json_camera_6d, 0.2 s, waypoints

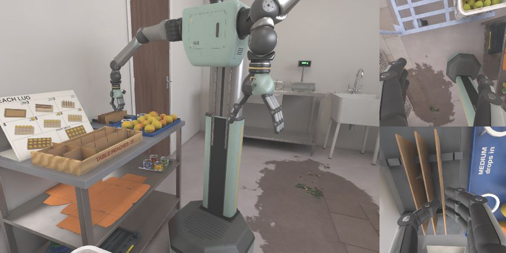R -535 -129 1605, -5 96 28, 94 15 -32, 9, tips 0 -14 145, 23 13 147, 0 12 147, -23 12 146. L 196 -12 666, -2 96 27, -81 -17 56, 126, tips 0 76 145, 23 -74 147, 0 -74 147, -23 -74 147. Base. Camera 421, 2 -96 -27
{"right": {"position": [-0.535, -0.129, 1.605], "rotation": [0.348, -0.249, 0.904, 0.936, 0.147, -0.320], "gripper": 0.009, "thumb": [0.000, -0.014, 0.145], "index": [0.023, 0.013, 0.147], "middle": [0.000, 0.012, 0.147], "ring": [-0.023, 0.012, 0.146]}, "left": {"position": [0.196, -0.012, 0.666], "rotation": [-0.581, 0.212, -0.786, -0.814, -0.172, 0.555], "gripper": 0.126, "thumb": [0.000, 0.076, 0.145], "index": [0.023, -0.074, 0.147], "middle": [0.000, -0.074, 0.147], "ring": [-0.023, -0.074, 0.147]}, "base": [0.000, 0.000, 0.000]}

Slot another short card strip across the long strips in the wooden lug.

{"right": {"position": [-0.537, -0.117, 1.606], "rotation": [0.342, -0.251, 0.905, 0.938, 0.146, -0.314], "gripper": 0.009, "thumb": [0.000, -0.014, 0.144], "index": [0.023, 0.012, 0.146], "middle": [0.000, 0.012, 0.147], "ring": [-0.023, 0.013, 0.147]}, "left": {"position": [0.196, -0.012, 0.666], "rotation": [-0.581, 0.211, -0.786, -0.814, -0.173, 0.555], "gripper": 0.126, "thumb": [0.000, 0.076, 0.145], "index": [0.023, -0.074, 0.147], "middle": [0.000, -0.074, 0.147], "ring": [-0.023, -0.074, 0.147]}, "base": [0.000, 0.000, 0.000]}
